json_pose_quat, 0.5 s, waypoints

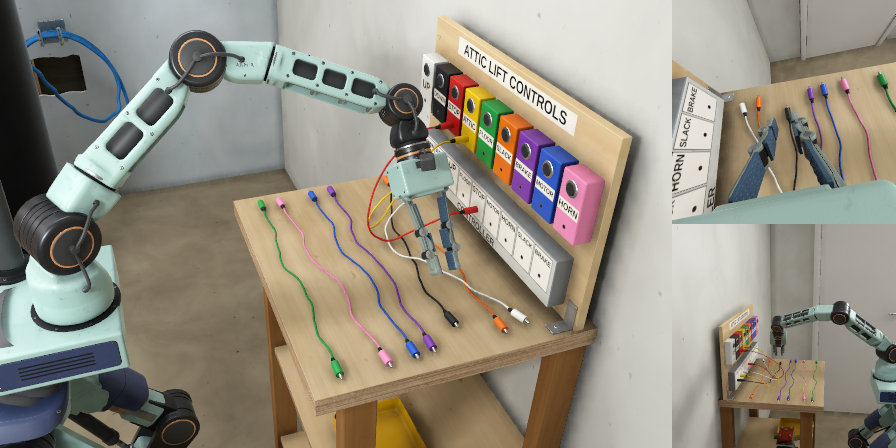R 646 -165 98, 7 -61 -79, -99 -12 0, 25. Base. Camera 159 -1032 823, 27 79 -55, 95 -32 0
{"arm": {"position": [0.646, -0.165, 0.098], "rotation": [0.217, 0.707, -0.629, 0.241], "gripper": 0.025}, "base": [0.000, 0.000, 0.000]}

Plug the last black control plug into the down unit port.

{"arm": {"position": [0.646, -0.200, 0.045], "rotation": [0.221, 0.696, -0.640, 0.239]}}
